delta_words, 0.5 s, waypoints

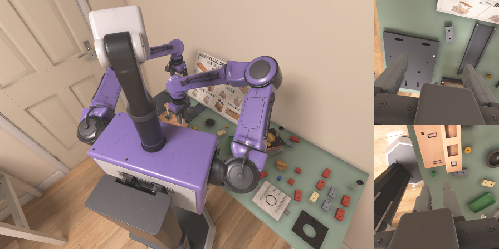R -61 685 587, 3 100 -2, 70 -1 72, 23. L -85 699 911, 0 100 1, 72 0 -69, 94. Base. Camera 865, -4 78 63, 100 5 0

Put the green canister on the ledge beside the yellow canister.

R right 22 down 111 near 44 tipaway 1 tipleft 2 open 4 L right 0 tipaway 0
